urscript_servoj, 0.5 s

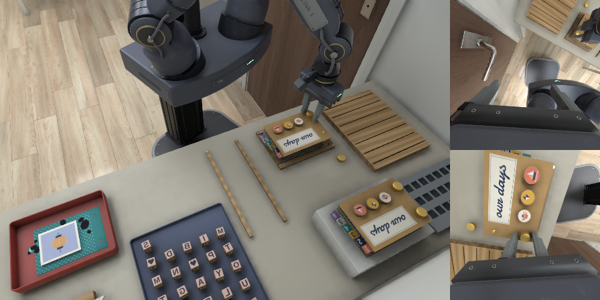R joints -45 56 -24 94 3 43 121, 448 14 63, -1 -1 -100, -100 9 1, 31. L joints 3 -17 10 109 -17 90 7, 273 270 355, 0 0 -100, 0 -100 0, 110. Torso joints 501. Base. Camera 677 -570 668, -41 42 -81, 71 70 1
servoj([-0.7793, 0.9824, -0.4162, 1.6348, 0.0567, 0.7539, 2.1192]) # right
rq_move(184) # right
servoj([0.0571, -0.2944, 0.1817, 1.8994, -0.2941, 1.5743, 0.1211]) # left
rq_move(0) # left
set_torso([0.501])
set_base([0.000, 0.000, 0.0000])

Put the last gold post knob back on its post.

servoj([-0.7034, 0.9517, -0.3437, 1.5694, -0.0375, 0.8187, 1.8445]) # right
servoj([0.0572, -0.2928, 0.1819, 1.8985, -0.2943, 1.5742, 0.1216]) # left
set_base([0.000, 0.000, 0.0002])
